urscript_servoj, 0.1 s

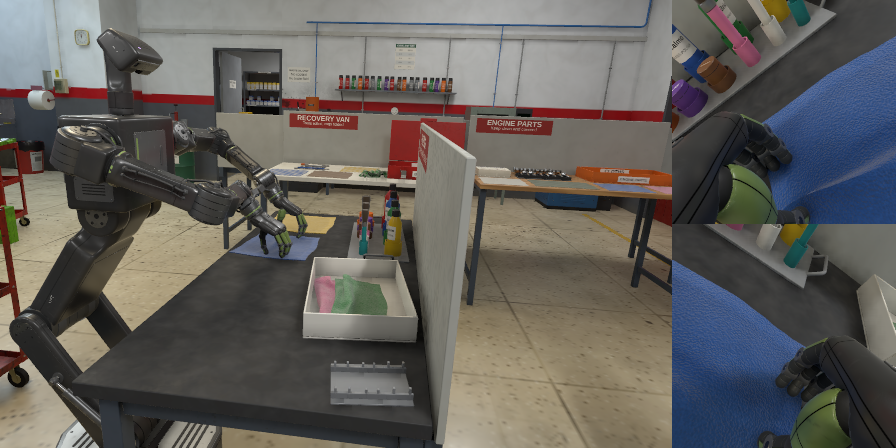R joints 68 -9 -97 89 -151 90 -75, 408 168 16, 3 9 -100, 100 -4 3, 44, tips 15 16 124, 21 75 125, 4 75 125, -12 76 122, -28 77 109. L joints 28 87 -56 117 45 -33 53, 412 372 17, 3 -10 -99, -100 3 -4, 44, tips 15 -17 124, 21 -75 125, 4 -76 125, -12 -76 122, -28 -77 110. Torso joints 436. Base. Camera 765 -1188 481, -12 96 -25, 99 13 4
servoj([1.1848, -0.1492, -1.7003, 1.5502, -2.6283, 1.5698, -1.3095]) # right
rq_move(139) # right
set_thumb([0.015, 0.016, 0.124]) # right
set_index([0.021, 0.075, 0.125]) # right
set_middle([0.004, 0.075, 0.125]) # right
set_ring([-0.012, 0.076, 0.122]) # right
set_little([-0.028, 0.077, 0.109]) # right
servoj([0.4865, 1.5110, -0.9812, 2.0421, 0.7774, -0.5778, 0.9214]) # left
rq_move(139) # left
set_thumb([0.015, -0.017, 0.124]) # left
set_index([0.021, -0.075, 0.125]) # left
set_middle([0.004, -0.076, 0.125]) # left
set_ring([-0.012, -0.076, 0.122]) # left
set_little([-0.028, -0.077, 0.110]) # left
set_torso([0.436])
set_base([0.000, 0.000, 0.0000])

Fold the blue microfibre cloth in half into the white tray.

servoj([1.1819, -0.1483, -1.7056, 1.5488, -2.6297, 1.5678, -1.3089]) # right
rq_move(127) # right
set_thumb([0.014, 0.014, 0.124]) # right
set_index([0.021, 0.076, 0.126]) # right
set_middle([0.004, 0.079, 0.125]) # right
set_little([-0.028, 0.078, 0.109]) # right
servoj([0.4790, 1.5073, -0.9876, 2.0365, 0.7609, -0.5694, 0.9315]) # left
rq_move(135) # left
set_thumb([0.015, -0.019, 0.124]) # left
set_index([0.021, -0.073, 0.125]) # left
set_middle([0.004, -0.075, 0.125]) # left
set_ring([-0.012, -0.071, 0.122]) # left
set_little([-0.028, -0.072, 0.110]) # left
set_base([0.000, 0.000, -0.0001])
